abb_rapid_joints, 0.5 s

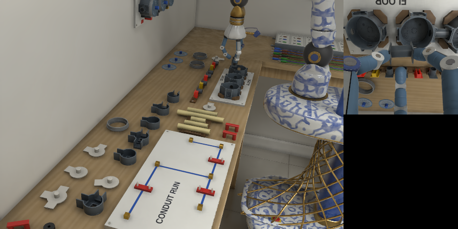R joints 17 4 12 122 -3 55 -63, 396 -39 123, -2 -2 -100, 51 86 -3, 29, tips 0 -26 146, 25 14 147, -12 7 141. Torso joints 490. Base. Camera 255 1476 655, 22 -84 -49, -96 -28 5
MoveAbsJ [17.1,3.8,12.0,122.0,-2.6,55.4,-63.0], vmax, fine, tool0;
g_MoveTo 29.1;
Set_thumb [0.0,-25.7,146.0];
Set_index [25.2,13.5,146.8];
Set_middle [-11.7,6.5,141.4];
Set_torso [490.0];
Set_base [0.0,0.0,0.0];

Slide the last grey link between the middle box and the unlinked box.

MoveAbsJ [19.4,5.3,10.0,126.5,-3.3,49.6,-68.9], vmax, fine, tool0;
g_MoveTo 14.1;
Set_thumb [-0.5,-15.6,142.3];
Set_index [14.3,1.4,141.7];
Set_middle [-11.7,6.1,141.1];
Set_base [0.0,-0.2,0.0];
